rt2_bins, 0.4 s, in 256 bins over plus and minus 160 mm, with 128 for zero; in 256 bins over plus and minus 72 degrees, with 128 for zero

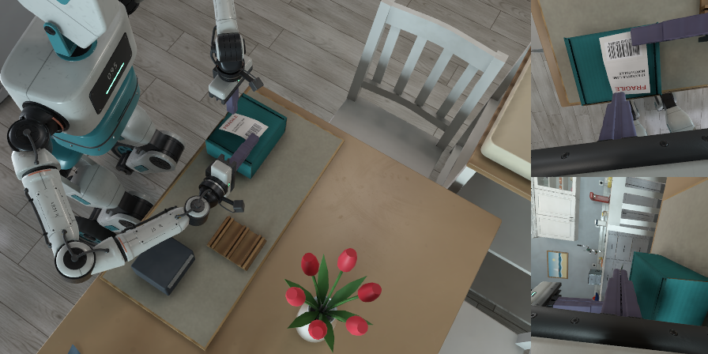R 520 13 146, 23 97 -11, -3 -11 -99, 0. L 435 79 159, 0 0 -100, -23 -97 0, 0. Base. Camera 741 -648 1428, -11 40 -91, 94 33 3

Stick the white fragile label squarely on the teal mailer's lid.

0 130 140 104 129 127 128 255 128 128 128 128 128 128 255 128 128 128
